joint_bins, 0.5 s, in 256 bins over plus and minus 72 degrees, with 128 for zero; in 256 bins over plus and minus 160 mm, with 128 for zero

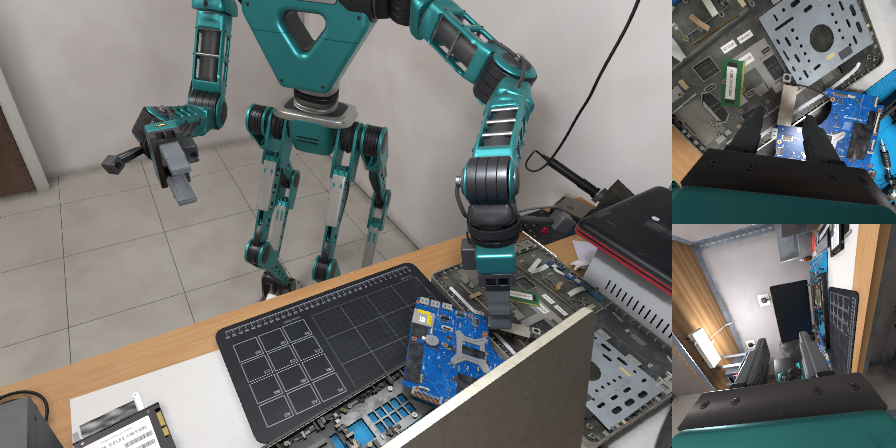R joints 23 -2 -13 89 -115 39 36, 601 6 925, 68 73 1, 0 1 -100, 43. L joints 67 48 -67 54 -124 83 98, 564 502 802, 8 30 -95, 99 4 10, 55. Torso joints 134. Camera 1094 399 1319, -75 -23 -62, -31 95 4

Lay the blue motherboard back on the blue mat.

128 128 128 128 128 128 128 118 124 152 137 174 139 133 143 179 128
